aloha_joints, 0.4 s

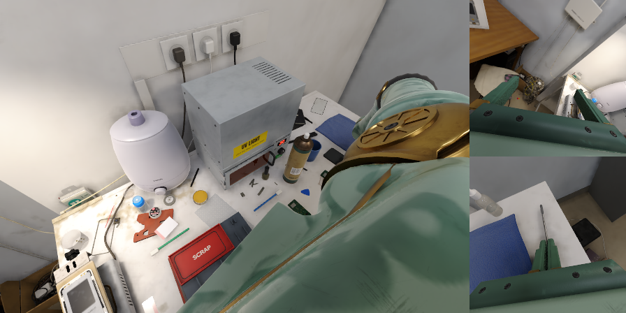R joints 40 76 -125 46 88 -24 -51, 72 -836 25, -26 -58 -77, -92 40 1, 3. L joints -7 116 -82 135 -59 -86 28, 239 457 247, 91 -6 -41, 10 -93 36, 110. Torso joints 375. Base. Head -46 51. Camera 106 -55 655, 43 -45 -78, -72 -69 0
[-0.129, 2.027, -1.437, 2.352, -1.030, -1.506, 0.490, 1.00, 0.703, 1.323, -2.177, 0.803, 1.543, -0.425, -0.897, 0.03, 0.375, 0.000, 0.000, 0.000, -0.807, 0.896]

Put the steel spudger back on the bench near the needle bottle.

[-0.128, 2.026, -1.437, 2.352, -1.030, -1.507, 0.489, 1.00, 0.693, 1.313, -2.175, 0.789, 1.558, -0.422, -0.906, 0.00, 0.375, 0.000, 0.000, 0.000, -0.806, 0.896]
